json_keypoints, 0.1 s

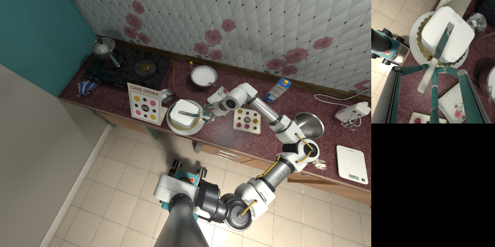R 492 7 163, 2 36 -93, 100 -2 2, 11, tips 0 -19 199, 4 8 198, -3 8 198. Base. Camera 115 6 959, 34 12 -93, 32 -95 -1
{"arm": {"points": [489.0, -36.7, 274.8, 476.0, 7.1, 162.8, 507.1, 6.6, 163.3], "thumb": [0.0, -19.1, 199.1], "index": [3.6, 7.7, 198.4], "middle": [-2.5, 7.8, 198.4]}, "base": [0.0, 0.0, 0.000]}

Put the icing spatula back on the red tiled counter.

{"arm": {"points": [479.6, 9.7, 274.9, 435.9, 53.5, 161.9, 529.5, 51.8, 163.9], "thumb": [0.0, 28.5, 176.4], "index": [-44.0, -24.9, 162.4], "middle": [44.1, -25.1, 162.3]}, "base": [0.0, 0.8, -0.001]}
